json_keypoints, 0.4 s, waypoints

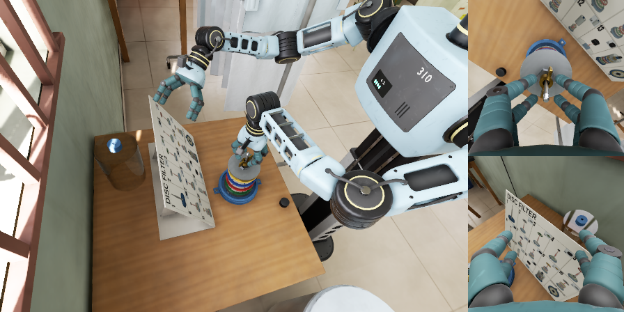R 645 -166 325, 51 60 -62, 76 -66 -1, 99, tips 19 -58 131, 19 58 131, -19 58 131, -19 -58 131. L 433 -44 213, 0 0 -100, 72 -70 0, 26, tips 19 21 131, 19 -21 131, -19 -21 131, -19 21 131. Base. Camera 648 372 848, -22 -54 -81, -97 20 13
{"right": {"points": [583.4, -237.9, 398.6, 599.7, -127.0, 325.1, 689.9, -205.3, 324.1], "thumb": [18.6, -58.1, 131.0], "index": [18.6, 57.6, 131.4], "middle": [-18.6, 57.6, 131.0], "ring": [-18.6, -57.6, 130.9]}, "left": {"points": [433.1, -44.0, 333.3, 449.2, -60.4, 213.2, 416.0, -28.1, 213.3], "thumb": [18.7, 21.2, 130.8], "index": [18.6, -21.3, 130.8], "middle": [-18.6, -21.2, 131.0], "ring": [-18.6, 20.9, 130.7]}, "base": [0.0, 0.0, 0.000]}

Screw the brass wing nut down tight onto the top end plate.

{"right": {"points": [583.2, -237.6, 398.9, 599.3, -126.7, 325.3, 689.9, -205.2, 324.4], "thumb": [18.6, -58.2, 131.3], "index": [18.6, 57.9, 131.3], "middle": [-18.6, 57.2, 131.1], "ring": [-18.6, -57.4, 131.1]}, "left": {"points": [433.3, -44.2, 332.8, 455.5, -39.9, 212.7, 409.7, -48.4, 212.9], "index": [18.6, -21.4, 130.7], "middle": [-18.6, -20.4, 130.6], "ring": [-18.6, 20.6, 130.8]}, "base": [0.2, -0.1, 0.000]}
